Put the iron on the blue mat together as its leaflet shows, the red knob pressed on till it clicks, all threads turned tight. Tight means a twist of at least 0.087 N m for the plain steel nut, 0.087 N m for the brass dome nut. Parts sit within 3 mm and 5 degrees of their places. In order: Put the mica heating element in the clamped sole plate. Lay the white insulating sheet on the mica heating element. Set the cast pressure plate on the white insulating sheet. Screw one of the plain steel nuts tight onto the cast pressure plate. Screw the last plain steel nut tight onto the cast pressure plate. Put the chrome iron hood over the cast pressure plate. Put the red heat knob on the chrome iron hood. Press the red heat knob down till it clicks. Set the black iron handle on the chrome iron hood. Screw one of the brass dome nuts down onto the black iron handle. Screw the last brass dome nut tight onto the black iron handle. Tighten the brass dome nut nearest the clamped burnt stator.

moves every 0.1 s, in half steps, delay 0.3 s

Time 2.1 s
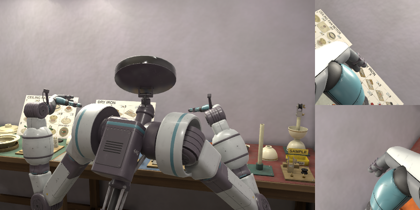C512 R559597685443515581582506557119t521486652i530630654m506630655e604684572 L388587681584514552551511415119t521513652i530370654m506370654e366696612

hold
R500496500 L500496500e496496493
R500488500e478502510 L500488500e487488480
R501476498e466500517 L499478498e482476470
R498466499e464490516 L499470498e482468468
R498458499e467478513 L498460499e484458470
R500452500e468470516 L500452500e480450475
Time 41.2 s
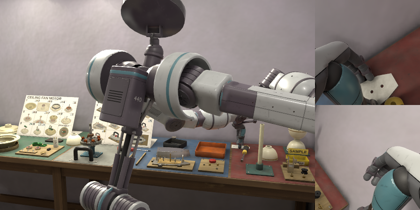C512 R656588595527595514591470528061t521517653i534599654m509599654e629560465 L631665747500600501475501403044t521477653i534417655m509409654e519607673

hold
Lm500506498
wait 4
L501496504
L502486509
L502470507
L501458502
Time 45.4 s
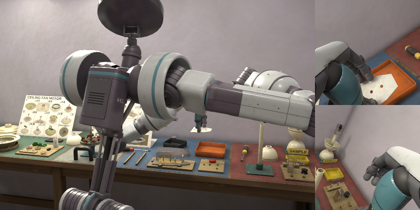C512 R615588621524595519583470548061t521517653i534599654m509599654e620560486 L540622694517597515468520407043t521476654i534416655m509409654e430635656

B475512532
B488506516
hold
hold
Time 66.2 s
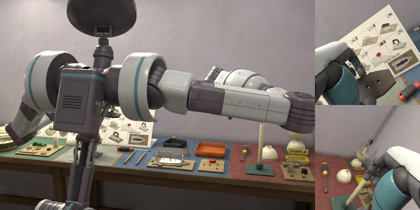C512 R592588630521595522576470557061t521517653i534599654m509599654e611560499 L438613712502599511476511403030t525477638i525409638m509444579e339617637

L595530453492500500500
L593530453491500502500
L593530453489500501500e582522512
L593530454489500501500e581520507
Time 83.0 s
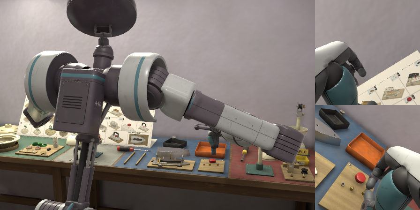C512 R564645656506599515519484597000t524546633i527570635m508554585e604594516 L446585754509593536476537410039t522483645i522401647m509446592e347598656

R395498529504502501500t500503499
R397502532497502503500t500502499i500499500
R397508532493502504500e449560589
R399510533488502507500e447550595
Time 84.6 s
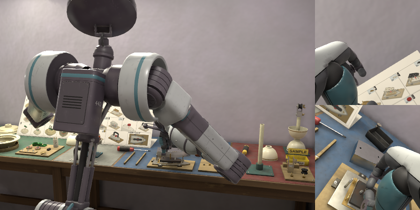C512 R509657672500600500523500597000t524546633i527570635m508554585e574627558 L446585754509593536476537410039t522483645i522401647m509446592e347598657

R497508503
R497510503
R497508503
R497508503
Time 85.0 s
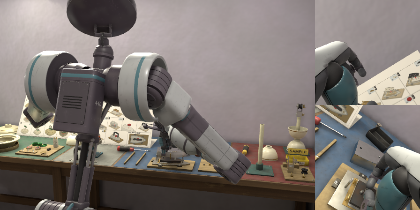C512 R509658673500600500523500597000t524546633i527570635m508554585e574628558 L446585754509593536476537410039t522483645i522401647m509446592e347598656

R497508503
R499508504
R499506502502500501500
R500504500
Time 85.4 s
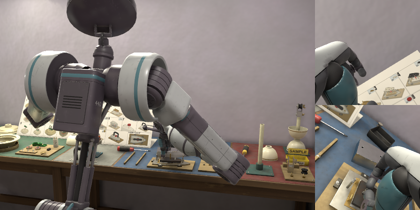C512 R509659673500600500523500597000t524546633i527570635m508554585e573629558 L446585754509593536476537410039t522483645i522401647m509446592e347598656

R500504500
R500504500
R500504500
R500504500
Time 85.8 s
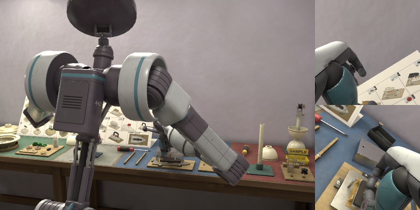C512 R509661674500600500523500597000t524546633i527570635m508554585e573629557 L446585754509593536476537410039t522483645i522401647m509446592e347598656

R500504500
R500504500
R500506500
R500506500t500501500i501498499
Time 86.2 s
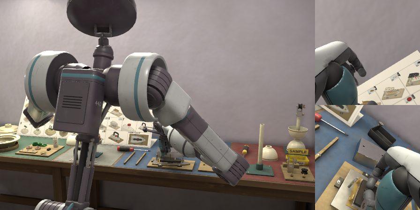C512 R509661674500600500523500597000t524546633i527570635m508554585e573629557 L446585754509593536476537410039t522483645i522401647m509446592e347598656

R500500500
hold
hold
hold
hold
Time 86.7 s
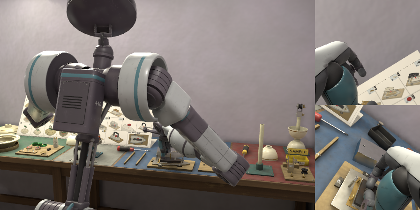C512 R509662674500600500523500597000t524546633i528570635m508554585e573629557 L446585754509593536476537410039t522483645i522401647m509446592e347598656

hold
R498502501500498500500
R498504501500496500500t500501500i500499500
R498504499500496500500t501500500i500501500
R498504499500490500500t501499500
R498504501498466499500t500498500i500502500
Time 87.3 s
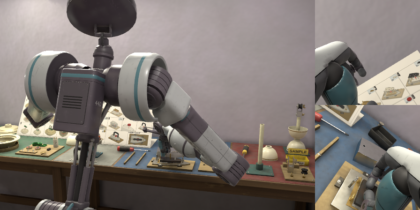C512 R508662674500600500522500598000t524546633i528570635m508554585e573629557 L446585754509593536476537410039t522483645i522401647m509446592e347598656

R501502502498442499500t500498500
R503500503499430502500t500496500i500503500
R501500502501428504500t500496500
R501498502501428504500t500497500
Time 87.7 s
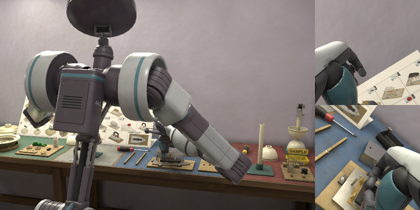C512 R508662674501600499491501600000t524544633i528572635m508554585e578625556 L446585754509593536476537410039t522483645i522401647m509446592e347598656

R501498502499432502500t500503500i499498500m500500508
R501498502499454502500t500506500i500495500
R499500502499480504500i500495500
Rt500504500i500495500
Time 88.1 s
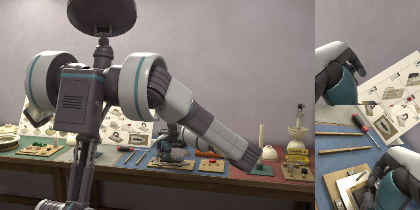C512 R508662674501600500444500583001t524542633i527574635m508554589e586614558 L446585754509593536476537410039t522483645i522401647m509446592e347598656

R500500500500506500500t500503498i500497498
R500502500500536500500m500500498
R501502498500566500500t501503498i501496498m500500497
R501500496500582500500e465550483
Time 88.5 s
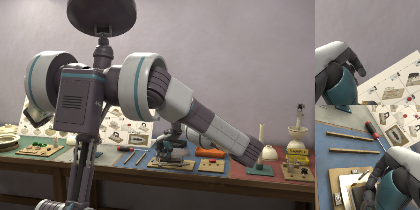C512 R508662674500600500442500581000t524545634i527570636m508554593e587612559 L446585754509593536476537410039t522483645i522401647m509446592e347598656

R501500496501594498500m500500498
R499500498501602496500
R497500497501606496500
R497500497501596496500e408564535
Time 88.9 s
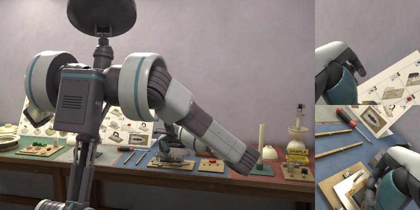C512 R508662674499600499496501600000t524546633i527570636m508554590e579623556 L446585754509593536476537410039t522483645i522401647m509446592e347598656

R499500498501558496500
hold
R500500500
hold
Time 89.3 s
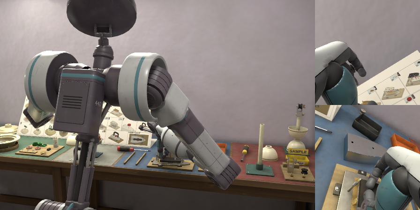C512 R508662673499600500557500582000t524546633i527570636m508554590e563636561 L446585754509593536476537410039t522483645i522401647m509446592e347598657

Rt500502500i500497498
R500500500501498498500t500501500i500499500
R500500500500484500500t500499500i500501500
R501502502498444499500
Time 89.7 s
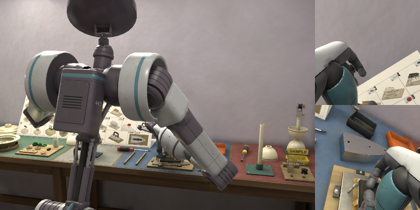C512 R508662673500600500556500583000t524546633i527571636m508554590e562636561 L446585754509593536476537410039t522483645i522401647m509446592e347598656

R501502502498410499500t500498500i500501500e588438470
R503500503499398502500t500498500i500502500
R503500503501398504500t500506498i501493496m500500502
R501500502500406506500t502518491i503482489m500500499
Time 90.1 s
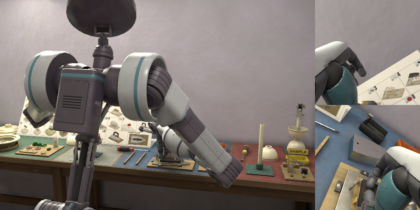C512 R508662674502600499522500597000t524545633i527572636m508554590e572629558 L446585754509593536476537410039t522483645i522401647m509446592e347598656

R499500504498414506500t504527484i506473482m500500496
R501500504499434504500t505528482i505473480m500500496
R501500504499466504500t505529481m500500496
R503500503499508502500t506529481i505473480m500500496
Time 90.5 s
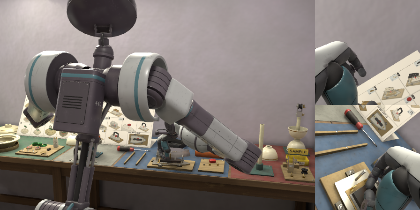C512 R508662674502600500448501586000t524546632i529569635m508554588e586614558 L446585754509593536476537410039t522483645i522401647m509446592e347598656

R504500501500548500500
R504500501500574500500m500500496
R502500501502588501500
R502500501502596499500t506528481i505474480m500500497e439566501
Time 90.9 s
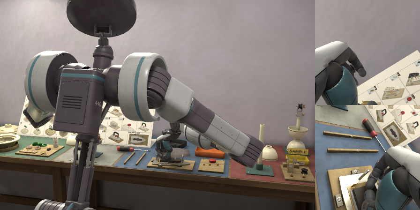C512 R508662674501600499461501592000t523547633i528569636m509554583e586614558 L446585754509593536476537410039t522483645i522401647m509446592e347598656

R502500499501602498500t503514493i502486492m500500499
R502500499501606496500t500500499i500499500m500500502
R502500499501580496500t500499500i500501500
R502500499501536496500t500499500e468520518
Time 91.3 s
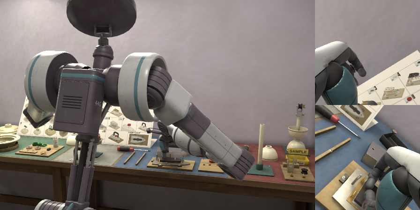C512 R508662674499600499532501595000t523546633i527569636m509554580e574628558 L446585754509593536476537410039t522483645i522401647m509446592e347598656

R502502499501478498500t500499500i500501499
R502502501500428500500t500498500i500502499
R502502501498402501500t500495500i499506500m500500501e591430468
R501502502499396502500t501495500i499506500m500500505
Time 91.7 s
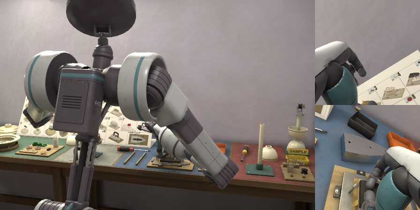C512 R508662674501600500542500591000t523545633i527571636m509554583e566633561 L446585754509593536476537410039t522483645i522401647m509446592e347598657

R501500504501400504500t501504501i499500500m500500510
R499500504501408504500t501506500i500499499
R499498504499418504500i500499500
R499498502498446506500t501504498i501496498
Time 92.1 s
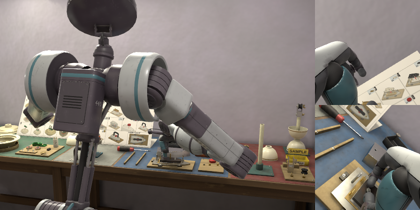C512 R508662674502600500470501595001t524543633i527575636m509554590e583618557 L446586754509593536476537410039t522483645i522401647m509446592e347598656

Rm500500499
R498502499499524502500m500500498
R499500498500560500500m500500497
R497500495502580501500i500499500
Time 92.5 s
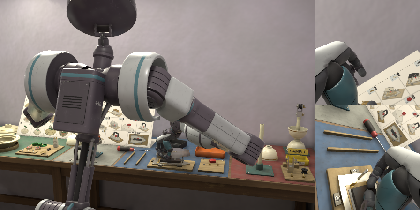C512 R508662674501600500442501581000t524546633i527572634m509554593e588610560 L446586754509593536476537410039t522483645i522401647m509446592e347598656

R497500497502592499500
R497500497501598498500e433572509
R497500497501604496500t500501500i500499500
R496500499501602496500t500499500i500500499m500500501e407568539
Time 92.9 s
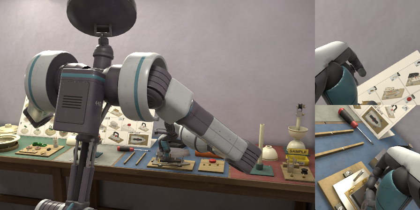C512 R508662674499600499492501600000t524546632i527572634m509554590e581621556 L446585754509593536476537410039t522483645i522401647m509446592e347598656

R496500499501564496500i500501500
R498502501499514496500t500499500i500502500
R502502501499458496500t500497500i499503500
R504500501501416498500i499502501m500500501
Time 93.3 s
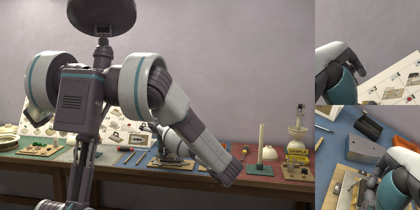C512 R508662673499600500554501584000t524546633i527572634m509554590e565634562 L446585754509593536476537410039t522483645i522401647m509446592e347598657

R503500503499398502500t501497500e592424471
R501500502499396504500t501501501i500500501m500500502
R501498504501404504500t500505501i500496501
R499498504500412506500
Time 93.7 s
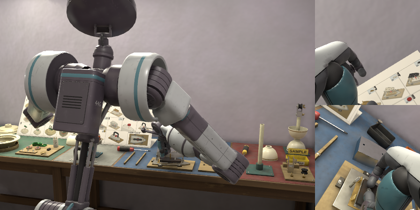C512 R508663674502600499497501600002t524542633i527575635m509554591e578624558 L446585754509593536476537410039t522483645i522401647m509446592e347598656

R499498504498430506500t500505500i501495500
R499500502499460504500t501502498i501497498
R499500502499496502500t501503498i501497498m500500499
R500500500499538502500m500500498
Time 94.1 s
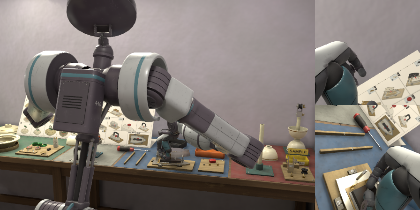C512 R508662674501600500443501582000t524546634i527571636m509554593e588610560 L446585754509593536476537410039t522483645i522401647m509446592e347598656

R501500498500568500500t500504498i500497499m500500497
R499500496500582500500
R499500498502592499500
R499500498503600497500t501504499i501496498m500500499e430572512
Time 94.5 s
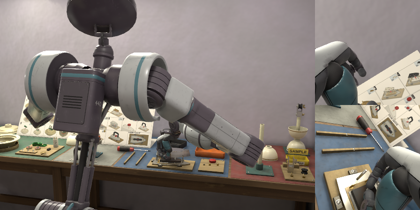C512 R508662674500600499465501594000t524546633i527571635m509554591e586614558 L446585754509593536476537410039t522483645i522401647m509446592e347598656

R499500498501606496500i501495498m500500499
R499500498501594496500
R496500499501554496500t501505498i501495497m500500499
hold
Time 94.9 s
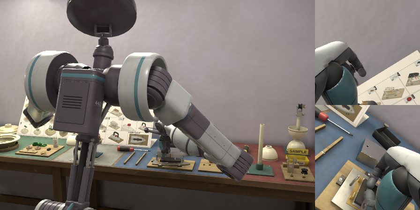C512 R508662673499600500544501590000t524546633i527571636m509554589e572629559 L446585754509593536476537410039t522483645i522401647m509446592e347598656

Rt501507497i501493496m500500499
hold
Rt501504498i501495497
R499500502500498500500t500501500i500499500
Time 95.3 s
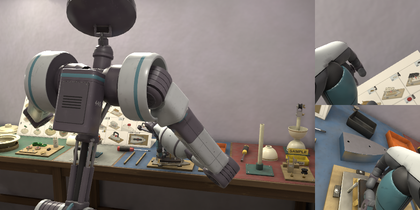C512 R508662673500600500557500582000t524547633i527571636m509554588e564634562 L446585754509593536476537410039t522483645i522401647m509446592e347598657

R501500502500480500500t500499500i500501500e526482495
R501502502498440499500t500499500
R503502503498408499500t500498500i500502500
R503502503499396502500e588422472
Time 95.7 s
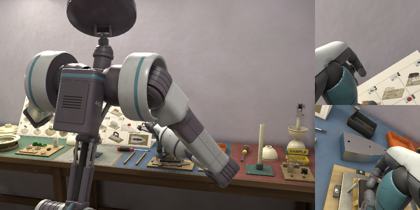C512 R508662673501600500546500589000t523546633i527571636m509554588e566632562 L446585754509593536476537410039t522483645i522401647m509446592e347598657

R503500503501398504500t501503499i501496498m500500504
R501500504498408506500m500500503
R499500504498416506500t501504499m500500502
R501498504500438506500m500500499
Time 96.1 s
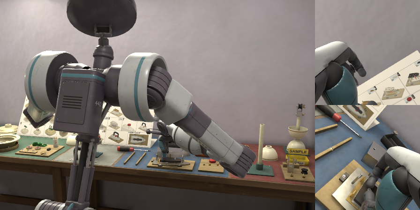C512 R508662674503600500474501597000t524545633i527571635m509554590e583617558 L446585754509593536476537410039t522483645i522401647m509446592e347598656

R501500502501468504500
R500502500499510502500
R501502498499550502500
R501502496500572500500
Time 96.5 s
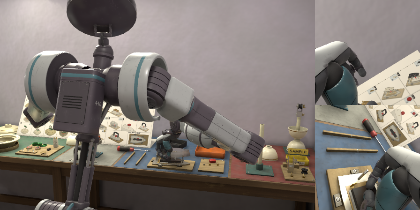C512 R508662675501600501441500581000t525546633i528570635m509554590e589608560 L446586754509593536476537410039t522483645i522401647m509446592e347598656

R499502496501586498500
R499502498501596498500i500497499m500500499e443568504
R499502498501602498500t500501499i500498499
R497502497501606496500t501500500i501500500m500500501
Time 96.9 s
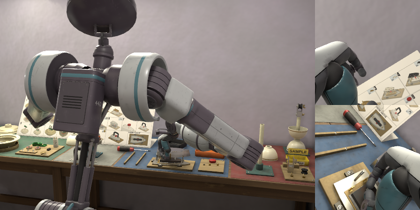C512 R508662674500600499494501600000t524546633i528571635m509554590e583618557 L446585754509593536476537410039t522483645i522401647m509446592e347598656

R497502497501582496500t500499500i500501500m500500501e421554533
Ri500502500
R501502502499480496500t500498500
R503502503499428498500t500498500i500502500
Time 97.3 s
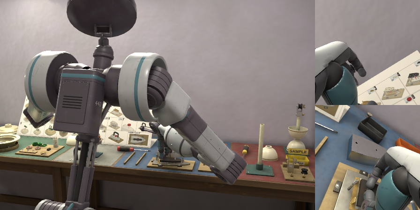C512 R508662673499600500555501584000t524545633i528572635m509554590e567632562 L446585754509593536476537410039t522483645i522401647m509446592e347598657

R503500503500402500500t500497500i500502500e589430468
R503500503499396502500
R501500502499402504500t500504500i500496500m500500503
R499498504498412506500
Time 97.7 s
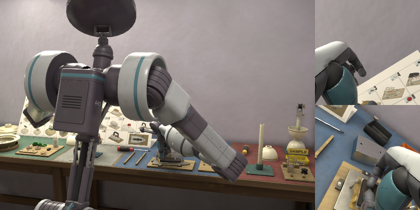C512 R508663674502600499505501600001t524543633i528574635m509554590e577624559 L446585754509593536476537410039t522483645i522401647m509446592e347598656

R499498504498420506500
R499498502500446506500t500502499i500498499
R502502501501478504500t500503498m500500498
R500502500499520502500t500504498i500497498
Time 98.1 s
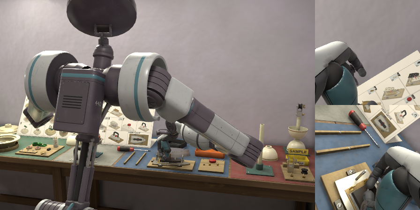C512 R508662675502600500445501584000t524545633i527570635m509554593e588609560 L446585754509593536476537410039t522483645i522401647m509446592e347598656

R501500498500556500500t501503499m500500497
R501500498500576500500
R501500498500588500500t501503499e458560494
R499500498501596498500m500500499
